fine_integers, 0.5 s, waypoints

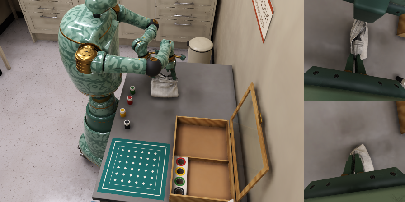R 472 45 114, 27 -16 -95, -5 -99 15, 6. L 341 46 116, 40 -15 -91, -5 -99 14, 7. Base. Camera 497 -1266 1261, -9 69 -72, 99 11 -1
47239,4457,11446,29552,-385,4048,596,34120,4613,11575,29323,-330,6160,664,0,0,0

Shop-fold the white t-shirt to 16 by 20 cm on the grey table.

47272,10149,6373,29418,-365,5090,426,34088,10288,6535,29235,-422,6265,472,-5,-12,-1
